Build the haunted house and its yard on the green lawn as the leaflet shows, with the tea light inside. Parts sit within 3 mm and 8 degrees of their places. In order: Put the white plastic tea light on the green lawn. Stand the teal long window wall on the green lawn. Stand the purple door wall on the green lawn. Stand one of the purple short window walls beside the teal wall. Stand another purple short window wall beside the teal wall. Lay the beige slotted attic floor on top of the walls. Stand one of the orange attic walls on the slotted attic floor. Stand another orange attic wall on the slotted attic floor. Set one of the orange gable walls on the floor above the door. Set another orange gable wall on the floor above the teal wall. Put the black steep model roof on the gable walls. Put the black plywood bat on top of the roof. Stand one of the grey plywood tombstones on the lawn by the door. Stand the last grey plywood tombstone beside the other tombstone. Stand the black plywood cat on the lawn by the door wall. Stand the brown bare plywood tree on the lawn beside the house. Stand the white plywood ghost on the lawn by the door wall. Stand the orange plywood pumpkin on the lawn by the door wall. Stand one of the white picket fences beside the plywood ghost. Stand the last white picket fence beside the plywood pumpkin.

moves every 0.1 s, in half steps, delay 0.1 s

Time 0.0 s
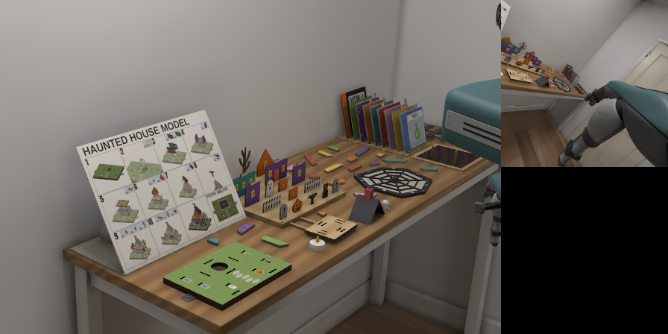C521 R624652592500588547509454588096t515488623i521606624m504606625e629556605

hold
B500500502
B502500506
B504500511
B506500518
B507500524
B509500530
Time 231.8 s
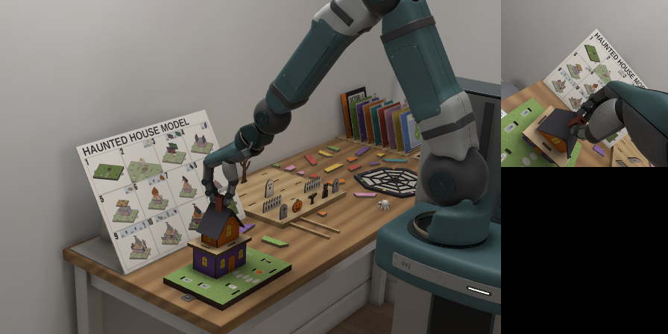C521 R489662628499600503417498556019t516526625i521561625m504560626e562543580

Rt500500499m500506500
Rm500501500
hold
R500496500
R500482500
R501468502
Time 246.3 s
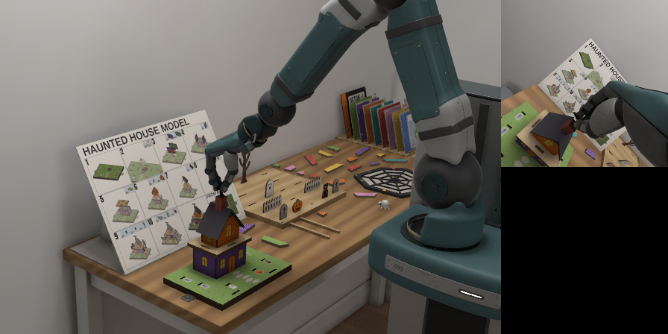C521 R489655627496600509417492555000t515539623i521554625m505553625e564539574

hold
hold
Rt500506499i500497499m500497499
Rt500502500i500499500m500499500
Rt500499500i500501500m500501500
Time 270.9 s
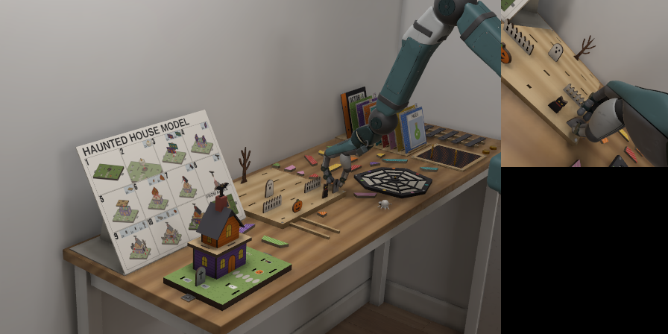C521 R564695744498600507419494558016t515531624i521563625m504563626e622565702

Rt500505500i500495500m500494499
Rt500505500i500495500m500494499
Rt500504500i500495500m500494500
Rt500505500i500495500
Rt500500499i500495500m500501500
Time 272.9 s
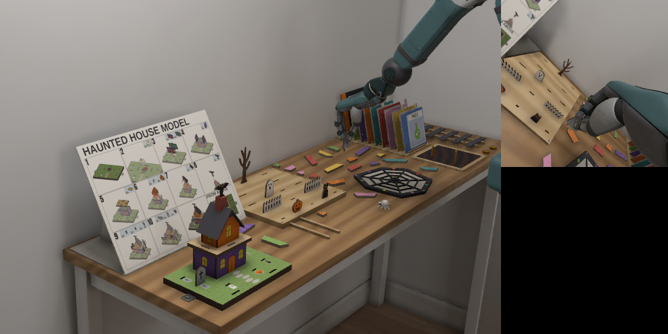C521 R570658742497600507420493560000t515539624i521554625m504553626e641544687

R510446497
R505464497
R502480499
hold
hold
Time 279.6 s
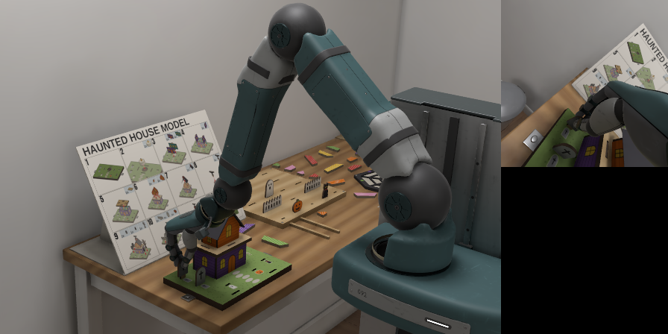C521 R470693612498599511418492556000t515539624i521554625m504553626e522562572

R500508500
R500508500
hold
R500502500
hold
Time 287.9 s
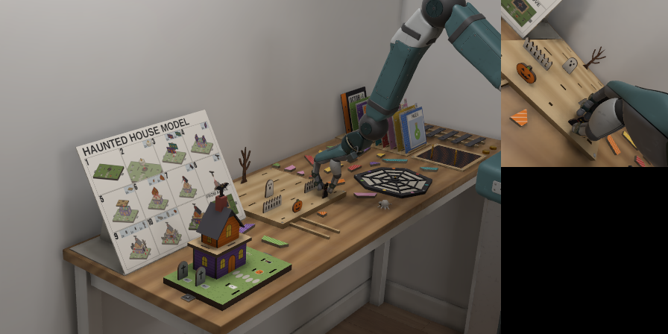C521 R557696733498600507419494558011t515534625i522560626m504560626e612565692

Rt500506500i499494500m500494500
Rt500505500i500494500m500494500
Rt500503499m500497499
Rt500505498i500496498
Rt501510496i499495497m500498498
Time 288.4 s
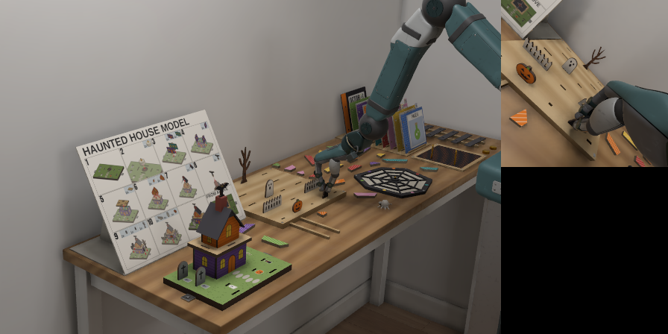C521 R557695733498600507419494558001t515538625i522553626m504554626e612565692

Rt501511496i499495497
Rt501511496i499493497m500497498
R500496500
R502482499m500496498
R506464494
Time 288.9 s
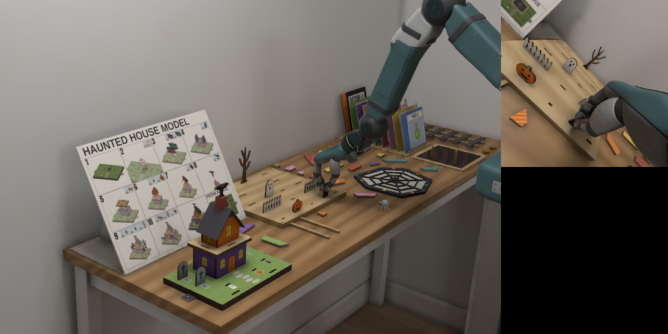C521 R557695733498600507419494558000t515540624i521554625m504554625e612565691

R526458481
R549462464
R564472454
R569480451499502498500
R571484450
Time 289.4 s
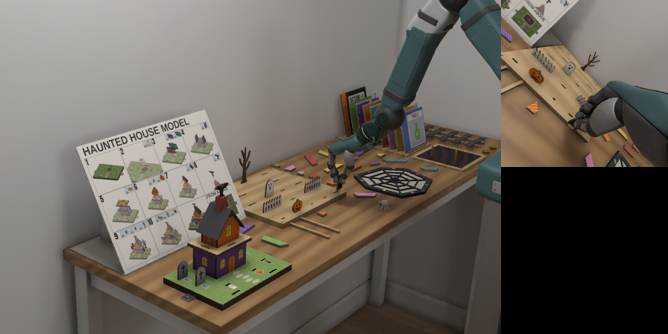C521 R567686726498600508419494558000t515539624i521554625m504554625e620555686

R567486452
R557488458
R545492469
R530496479499502498500
R518498488
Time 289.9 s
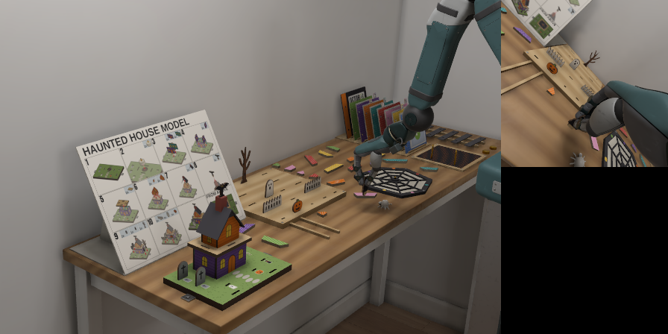C521 R582683715499600508420495559000t515539624i521554625m504554625e627548681

R508498493
hold
hold
R500500500
hold
B504500500
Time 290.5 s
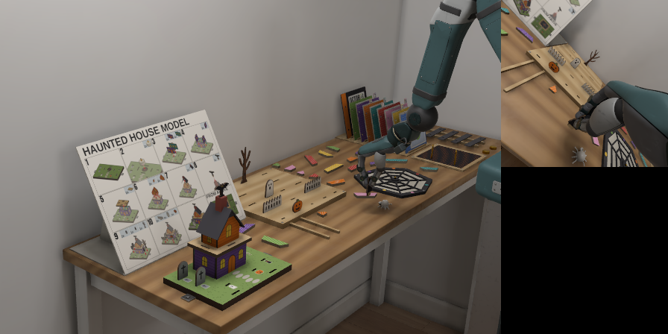C521 R583683714499600507420495560000t515539624i521554625m504554625e628547680

R500500500500500500500 B513500500
B524500500
B534500501
B543500501
B550500502
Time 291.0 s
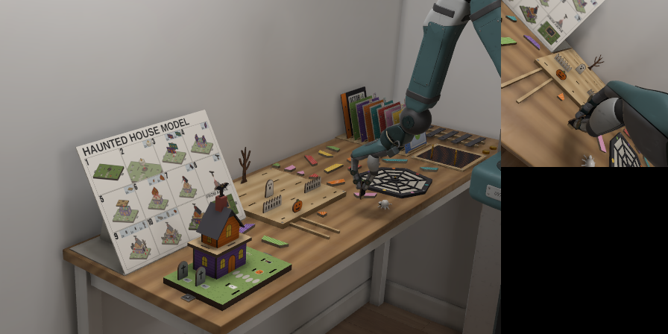C521 R577683706499600507420495560000t515539624i521554625m504554625e623547673

B557500502
Rt500509497 B563500502
B569500502
B571500503
B573500503
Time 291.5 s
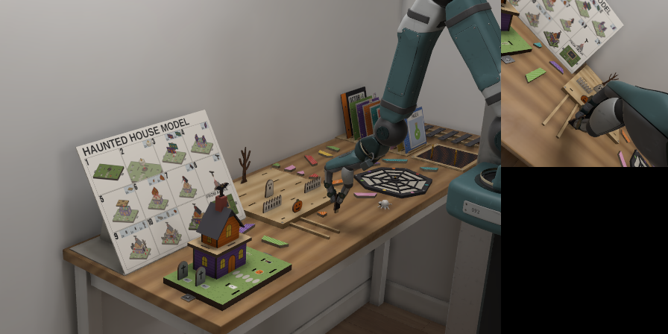C521 R557683681499600507420495559000t515539624i521554625m504554625e604547649

B573500502
B572500502
B569500502
B565500502
B560500502
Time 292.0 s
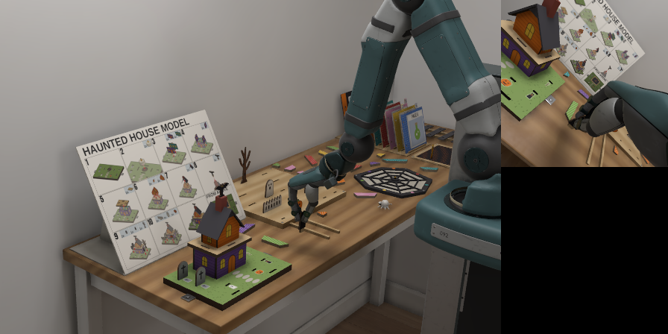C521 R534683651499600507419495559000t515539624i521554625m504554625e581547620

B553500502
B545500502
B536500501
B527500501
B517500500
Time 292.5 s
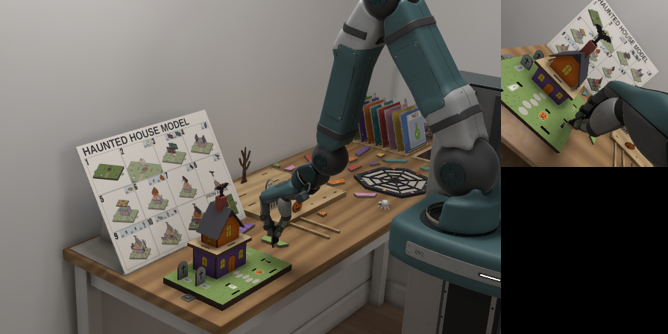C521 R519683631499600507419495558000t515539624i521554625m504554625e565547599

hold
hold
hold
R494512514501502502500 B501500500
R487524527
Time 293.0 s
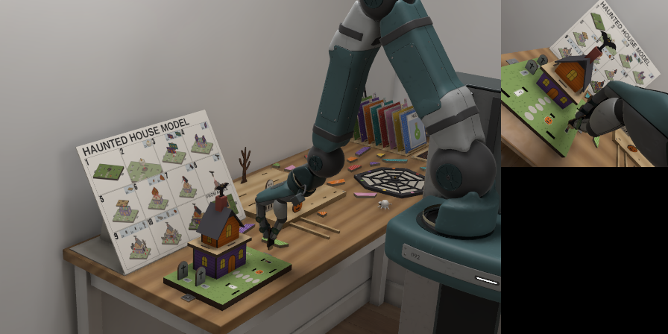C521 R517683629499600507419495558000t515539624i521554625m504554625e563547596

R484534535501504502500
R486534534501504502500
R492528524
R495522512
R500514504501500502500
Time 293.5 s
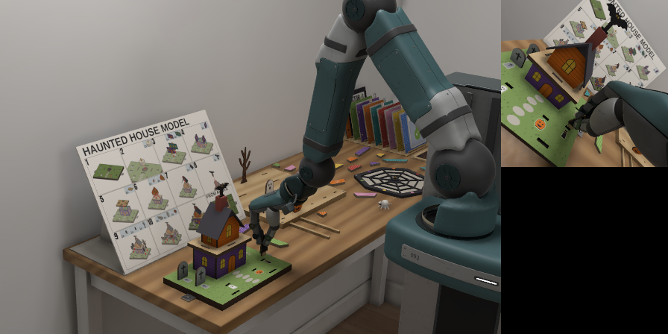C521 R514691636498600508421494561000t515539624i521554625m504554625e557554603

R501508502
hold
R500502500500500500500
hold
R500500500
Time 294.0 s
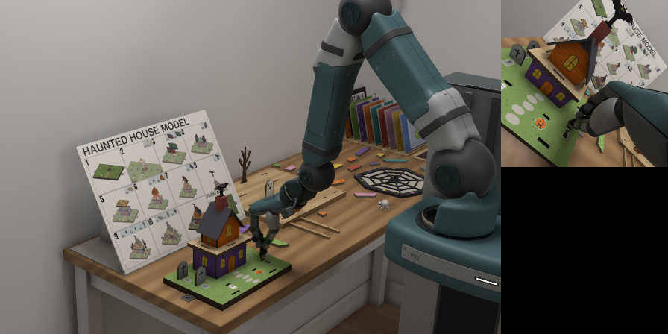C521 R514692637498600508421493561000t515539624i521554625m504554625e555556604

hold
R501502502
R504504503
R503506501501500502500
R502506499
R500508500500500500500
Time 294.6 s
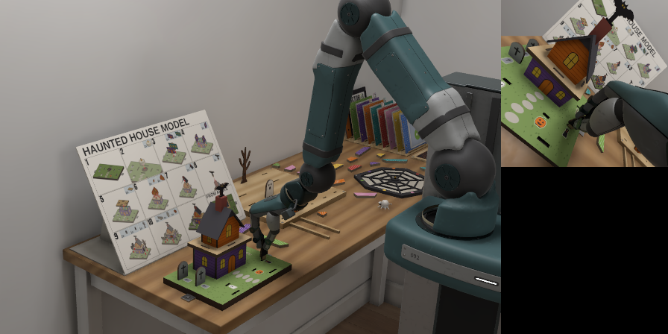C521 R514693637498600509421493561000t515539624i521554625m504554625e555557605

R498508501
R500510500
R500510500
R500510500
R500508500
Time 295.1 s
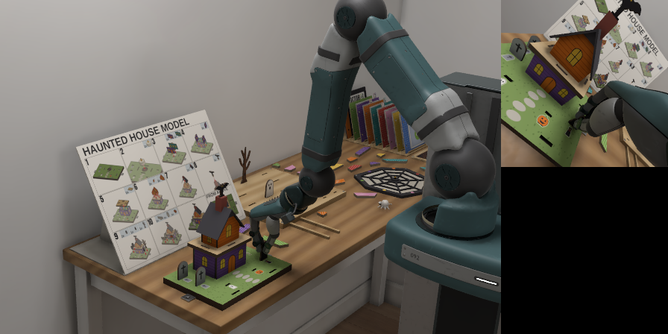C521 R514696637498600509421493561000t515539624i521554625m504554625e553558606

hold
hold
hold
R500500500
hold
hold
hold
R500500500
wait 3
Rt500507498i499494498m500498499
Rt500502500i500498500m500499500
Rt500499500i500501500m500501500
Rt500497500i500504500m500504500
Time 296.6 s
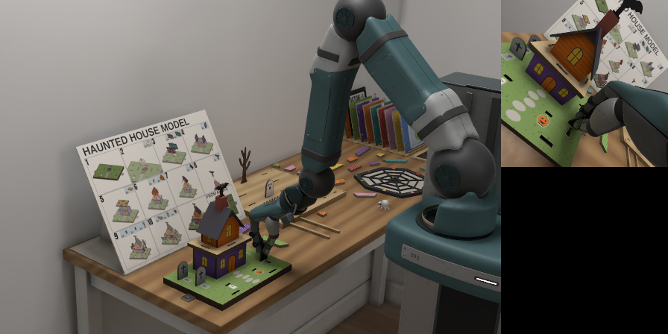C521 R514696637498600509421493561001t515538625i521554626m504554626e553559606

Rt500495500i500506500m500506500
Rt500494500i500507500m500506500
Rt500496500i500504500
hold
R500494500
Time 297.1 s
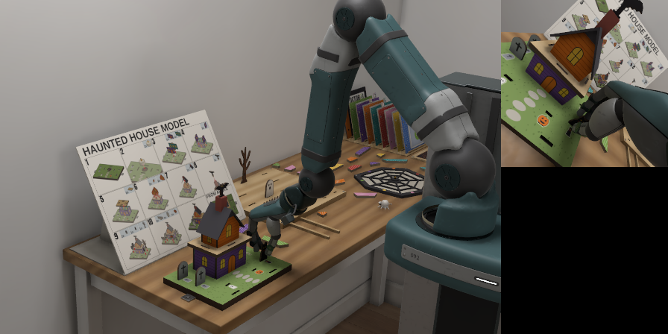C521 R514696637498600509421493561014t515532625i521561626m504561625e553559606

R500476500
R500458500
R502450499498502501500
R500452500
R501462502497502499500
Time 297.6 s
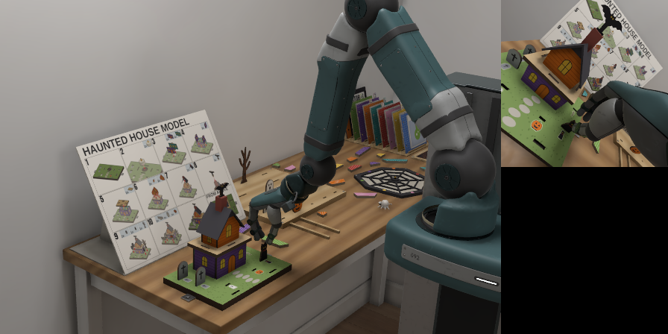C521 R514688637497600508422493562014t515532624i521561626m504562625e558553603

R501476502497502499500
R500488500497502499500
hold
hold
hold
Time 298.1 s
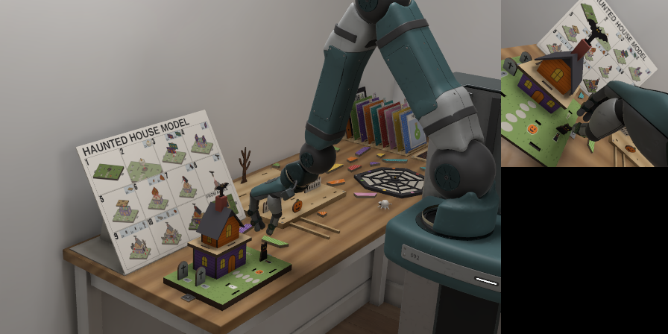C521 R514683637498600507422494563014t515532624i521561626m504562625e562549599

hold
hold
B498500500
B491500500
B481500499
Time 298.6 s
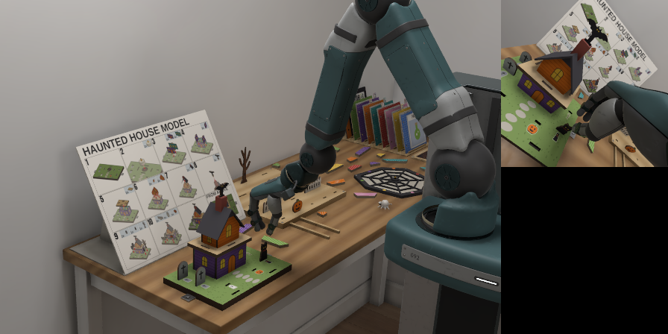C521 R514683637498600507422494563014t515532624i521561626m504562625e562549599

B469500498
B459500497
B450500497
B442500497
B436500496
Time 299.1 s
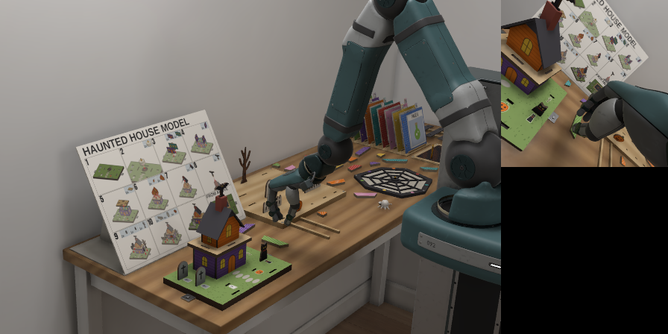C521 R526683653498600507423494563014t515532624i521561626m504562625e572549613

B431500496
B429500496
B429500496
B430501495
B433501496
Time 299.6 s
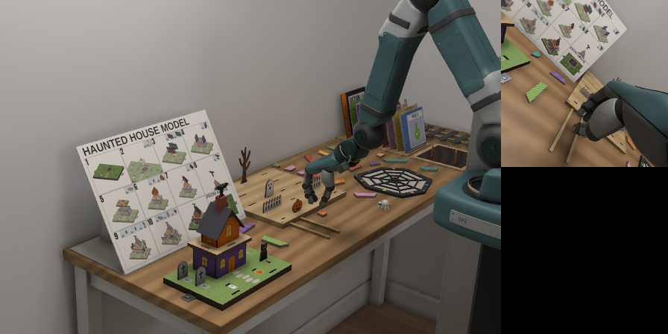C521 R549683683498600507423494564014t515532624i521561626m504562625e594549641

B438500498
B445500499
B454500498
B463500497
B473500499
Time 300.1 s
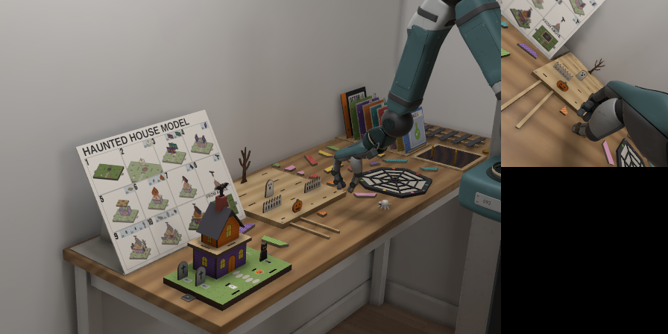C521 R568683706498600507424494565014t515532624i521561626m504562625e613549665

B484500499
hold
hold
hold
hold
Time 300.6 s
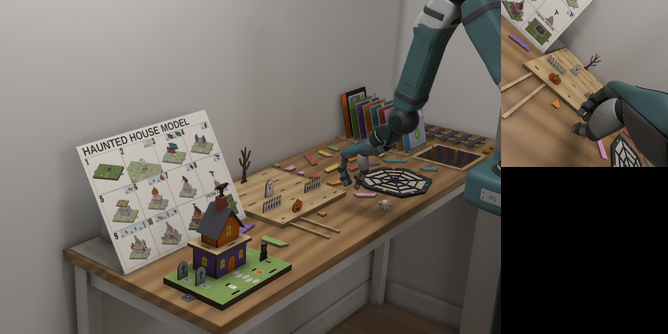C521 R571683710498600507424494565014t515532624i521561626m504562625e618549671

hold
hold
R500476500t500499500i500501500m500501500
R499448503
R492420507
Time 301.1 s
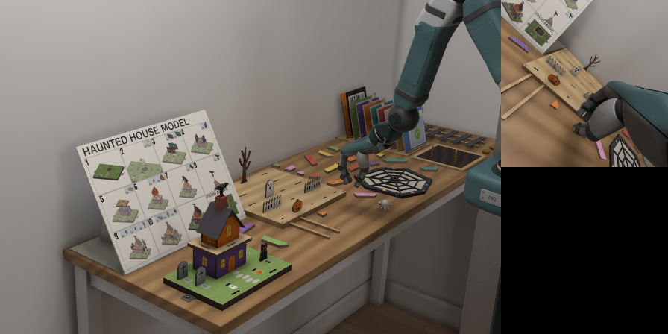C521 R571680711498600507424494565015t515532624i521562626m504562625e619548670

R478412514
R448434534500498500500
R420468549500496500500
R406492557500494500500
R405500560
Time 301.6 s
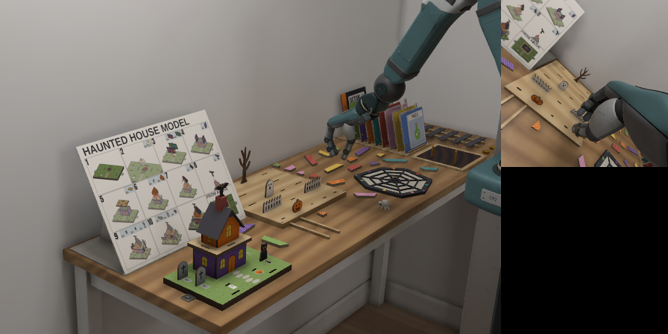C521 R559665718498600507423494564016t515531624i521562626m504562625e625543663

R405500560500496500500
R405500560500496500500
R402500559501496502500
R404500558
R405500560501498502500
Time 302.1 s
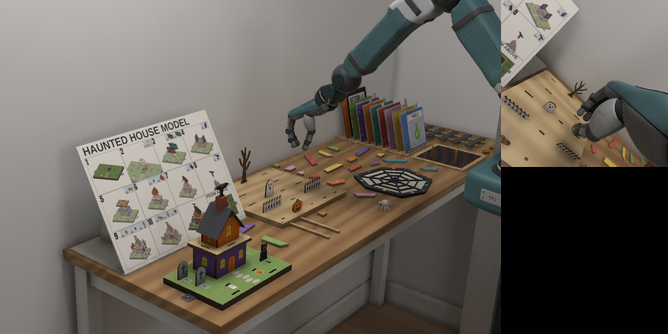C521 R535665734498600506421495561016t515531624i521562626m504562625e612553673

R405500560501498502500
R405500560501496502500
R405502560
R409510558
R415526552501498502500
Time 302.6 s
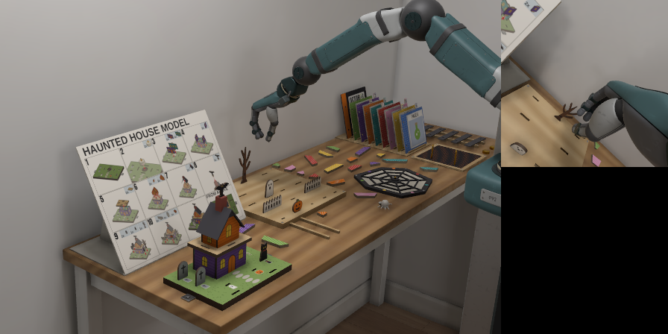C521 R511665749498600506420495559016t515531624i521562626m504562625e599571682

R440560536
R471588518
R492588507
R499572503
R500548500
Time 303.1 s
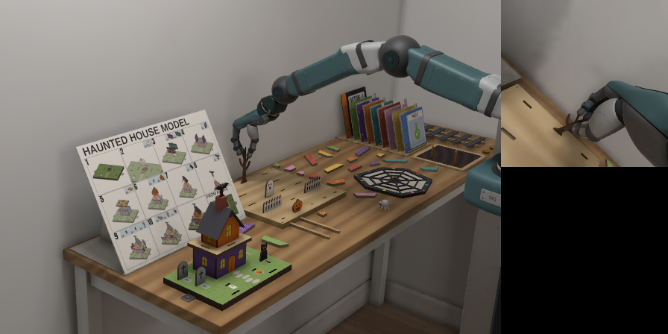C521 R500682756498600506419495559016t515531624i521562626m504562625e590594688

R500532500
R500514500
hold
hold
hold
Rt500506500i500494500m500495500
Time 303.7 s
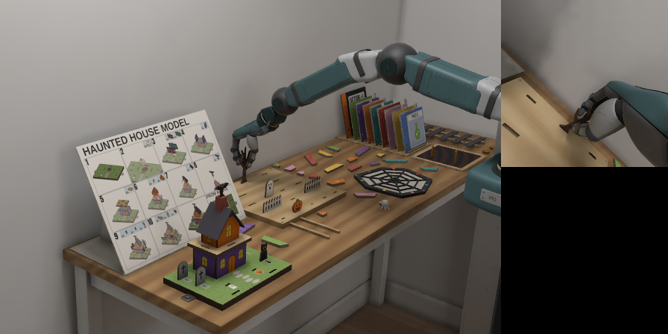C521 R500688756498600506419494559016t515531624i521562626m504562625e589599689

hold
Ri500493500m500495500
Rt500505500i500493500m500494500
Rt500505500i500494500m500495500
Rt500503500i500496499m500494500
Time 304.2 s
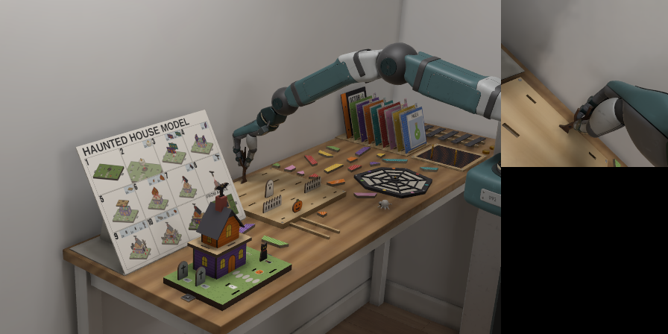C521 R500688756498600506419494559002t515538625i521555627m504555626e589599689

Rt501504498i500495498m500499499
Rt501508496i499493497m501499498
Rt501512495
Rt501513496m500499499
Rt501511497i500496498
Ri500496498
R502488499
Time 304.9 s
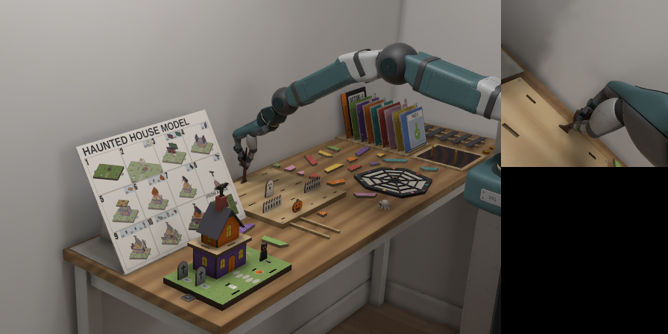C521 R500688756498600506419494559000t515537625i521551626m504552624e589599689

R503466498
R520446487
R548442466
R570446449i500498499
R581450443
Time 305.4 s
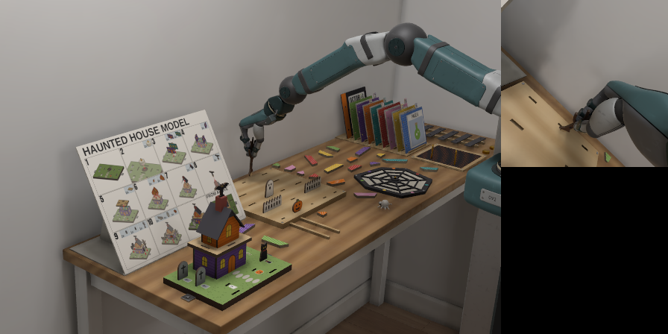C521 R507678752497600507419494559000t514537625i521549625m504554625e592587686

R582454442499502498500
R582458442
R582458442
R582458442499502498500
R582458442
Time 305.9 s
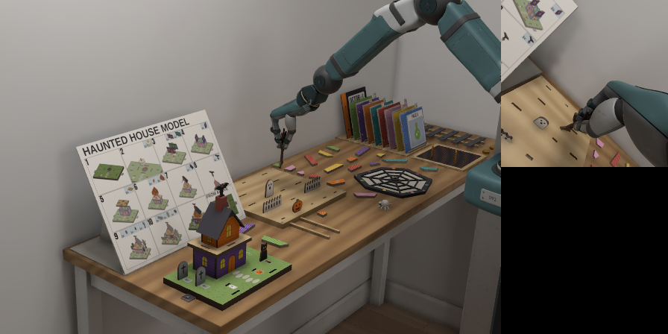C521 R528666737497600507420494559000t514537625i521549625m504554625e605561677

R582458442
R582458442499502498500
R581458443
R574462447i499499499m501497498
R559468458499502498500
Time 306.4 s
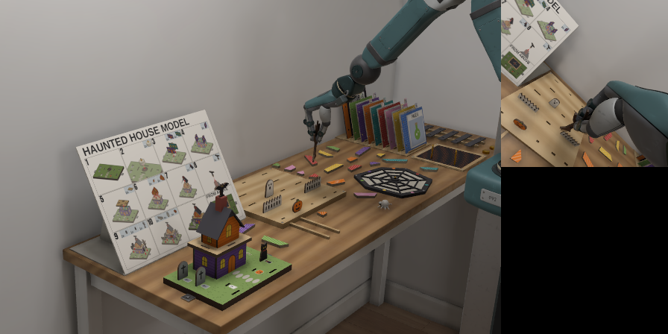C521 R549655722497600507421494561000t514537625i521549625m504554625e622545664

R542478472
R527486483
R516492491
Rt503511496i500499499
hold
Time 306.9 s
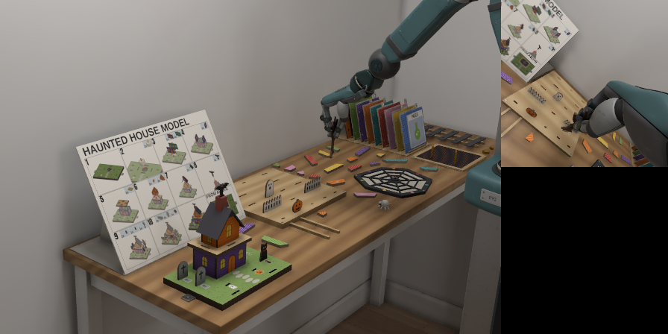C521 R557651716498600507421494561000t514537625i521550625m505553624e631539657

hold
hold
R500482500
R500462500
R500440500
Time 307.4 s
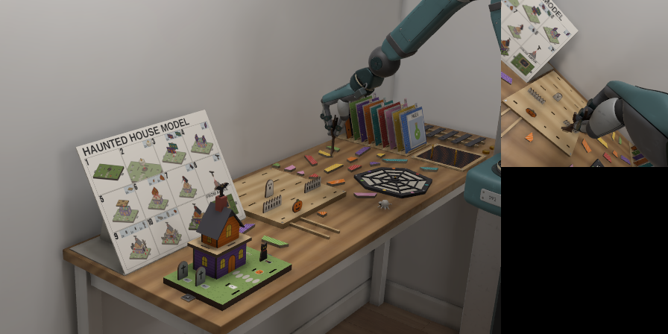C521 R557649717498600507421494561000t514537624i521550625m505553624e632538656

R502432499
R500436500
R500450500
R500466500
R500480500
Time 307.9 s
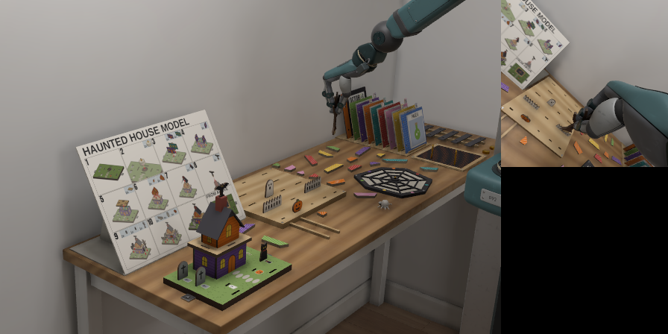C521 R557634716498600507421494561000t514537624i521550625m505553624e639536650

R498490501
hold
R500500500t504511497
hold
hold
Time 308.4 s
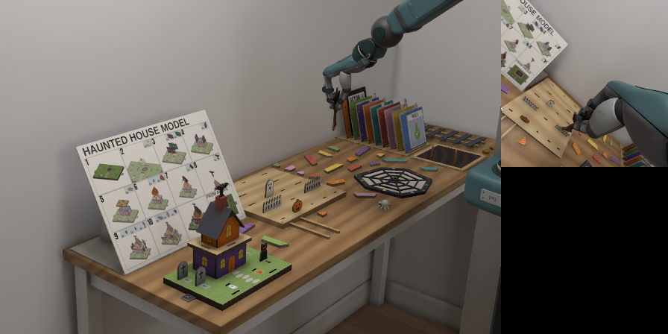C521 R557632716498600507421494561000t514537624i521550625m505553624e640535649

hold
B502500500
B509500500
B519500500
B529500501
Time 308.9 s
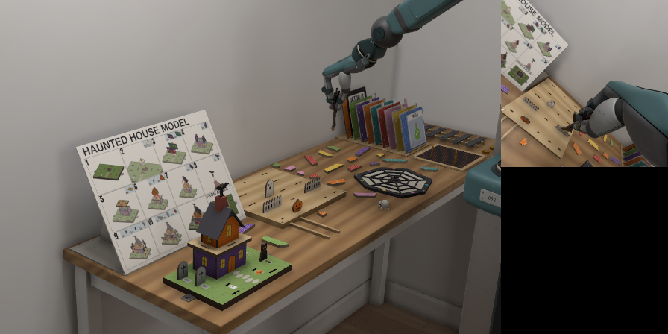C521 R556632715498600507421494561000t515537624i521550625m505553624e639535648

B538500502
B547500502
B555500502
B561500502
B566500503
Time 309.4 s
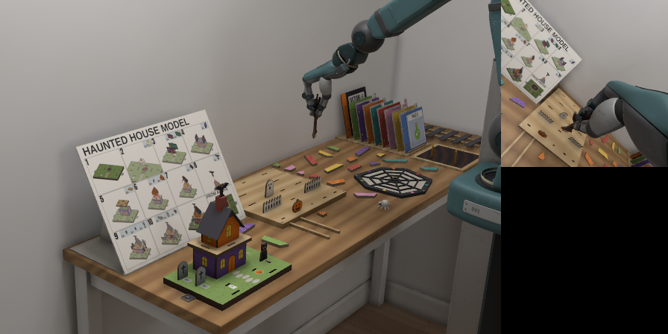C521 R541632697498600507421494561000t515537624i521550625m505553624e626535632

B570500503
B572500503
B573500503
B572500503
B570500503
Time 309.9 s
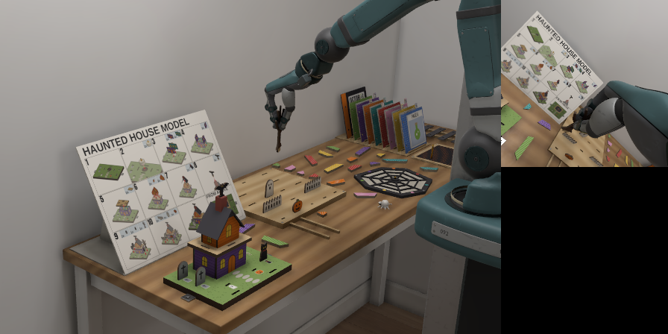C521 R518632667498600507420494560000t515537624i521550625m505553624e604535604

B566500502
B561500502
B554500502
B547500502
B539500501
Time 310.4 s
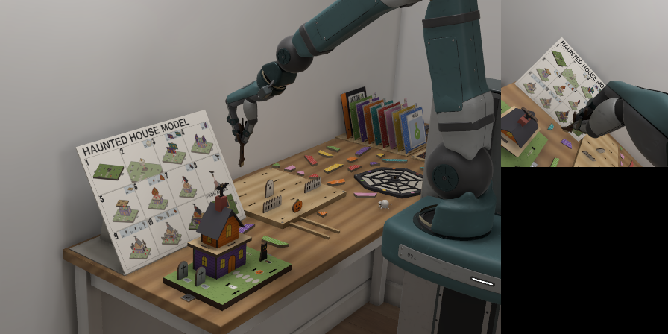C521 R498632642498600507420494560000t515537624i521550625m505553624e584535578

B529500501
B519500501
B509500500
hold
hold
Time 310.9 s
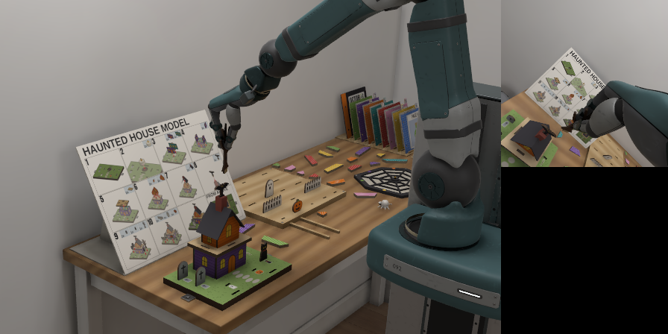C521 R490632632498600507420494559000t515537624i521550625m505553624e575535567

hold
hold
R506520506498504501500
R512544514497506499500
R516570521496510500500
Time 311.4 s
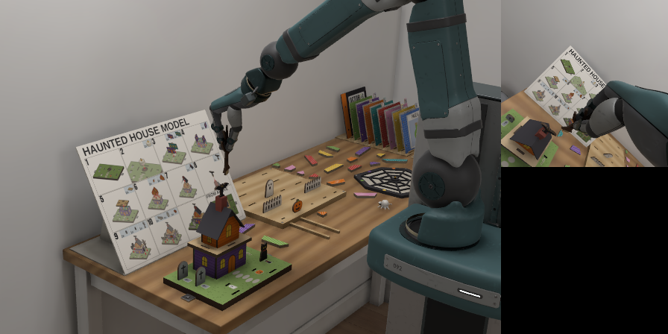C521 R492635634498600506421495561000t515537624i521550625m505553624e575535568

R518584525494514501500
R521594527494516501500
R522594529494514501500
R524594528494514501500
R523594526495514503500
